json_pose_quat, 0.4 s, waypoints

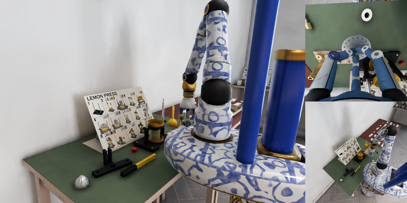R 215 -248 113, -1 0 -100, 73 69 -1, 6, tips 0 -9 146, 11 3 147, -11 5 146. Base. Camera -20 778 493, 38 -89 -24, -92 -40 2
{"arm": {"position": [0.215, -0.248, 0.113], "rotation": [0.002, -0.397, -0.918, 0.004], "gripper": 0.006, "thumb": [0.000, -0.009, 0.146], "index": [0.011, 0.003, 0.147], "middle": [-0.011, 0.005, 0.146]}, "base": [0.000, 0.000, 0.000]}

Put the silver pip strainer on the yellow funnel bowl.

{"arm": {"position": [0.276, -0.172, 0.160], "rotation": [0.011, -0.386, -0.922, -0.004], "gripper": 0.000, "thumb": [0.000, -0.002, 0.142], "index": [-0.006, 0.000, 0.137], "middle": [0.003, -0.001, 0.138]}}
